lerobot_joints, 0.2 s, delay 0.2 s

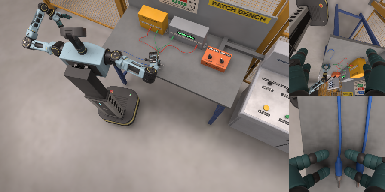R joints 86 111 -125 122 68 -57 24, 240 -454 895, 0 0 -100, 99 -13 0, 24, tips 18 -20 109, 19 20 109, -19 21 109, -19 -20 109. L joints -32 83 52 113 122 -97 -152, 364 331 1204, 2 -52 -85, 100 4 0, 112, tips 19 66 131, 19 -66 131, -19 -66 131, -19 66 131. Torso joints 814. Base. Camera -591 -777 2659, 29 19 -94, 24 -96 -12
{"right_j1.pos": 86.2, "right_j2.pos": 111.1, "right_j3.pos": -125.4, "right_j4.pos": 121.7, "right_j5.pos": 68.1, "right_j6.pos": -56.8, "right_j7.pos": 24.4, "right_grip.pos": 22, "right_thumb_x.pos": 18.5, "right_thumb_y.pos": -20.0, "right_thumb_z.pos": 108.8, "right_index_x.pos": 18.6, "right_index_y.pos": 20.3, "right_index_z.pos": 108.8, "right_middle_x.pos": -18.6, "right_middle_y.pos": 21.2, "right_middle_z.pos": 108.6, "right_ring_x.pos": -18.6, "right_ring_y.pos": -20.0, "right_ring_z.pos": 108.7, "left_j1.pos": -31.5, "left_j2.pos": 83.3, "left_j3.pos": 51.5, "left_j4.pos": 112.8, "left_j5.pos": 121.8, "left_j6.pos": -97.0, "left_j7.pos": -151.6, "left_grip.pos": 100, "left_thumb_x.pos": 18.6, "left_thumb_y.pos": 66.1, "left_thumb_z.pos": 131.1, "left_index_x.pos": 18.6, "left_index_y.pos": -66.1, "left_index_z.pos": 131.1, "left_middle_x.pos": -18.6, "left_middle_y.pos": -66.0, "left_middle_z.pos": 131.1, "left_ring_x.pos": -18.6, "left_ring_y.pos": 66.1, "left_ring_z.pos": 131.0, "t1.pos": 814.0, "forward.pos": 0.0, "left.pos": 0.0, "turn_left.pos": 0.0}

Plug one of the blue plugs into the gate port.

{"right_j1.pos": 86.1, "right_j2.pos": 110.9, "right_j3.pos": -125.5, "right_j4.pos": 121.6, "right_j5.pos": 68.0, "right_j6.pos": -56.5, "right_j7.pos": 24.5, "right_grip.pos": 13, "right_thumb_x.pos": 18.5, "right_thumb_y.pos": -15.3, "right_thumb_z.pos": 109.4, "right_index_x.pos": 18.6, "right_index_y.pos": 15.5, "right_index_z.pos": 109.0, "right_middle_x.pos": -18.6, "right_middle_y.pos": 15.8, "right_middle_z.pos": 109.2, "right_ring_x.pos": -18.6, "right_ring_y.pos": -15.4, "right_ring_z.pos": 109.2, "left_j1.pos": -31.5, "left_j2.pos": 83.3, "left_j3.pos": 51.5, "left_j4.pos": 112.8, "left_j5.pos": 121.8, "left_j6.pos": -97.0, "left_j7.pos": -151.6, "left_grip.pos": 100, "left_thumb_x.pos": 18.6, "left_thumb_y.pos": 66.1, "left_thumb_z.pos": 131.0, "left_index_x.pos": 18.6, "left_index_y.pos": -66.1, "left_index_z.pos": 131.0, "left_middle_x.pos": -18.6, "left_middle_y.pos": -66.1, "left_middle_z.pos": 131.0, "left_ring_x.pos": -18.6, "left_ring_y.pos": 66.2, "left_ring_z.pos": 131.0, "t1.pos": 814.0, "forward.pos": 0.1, "left.pos": -0.2, "turn_left.pos": 0.0}
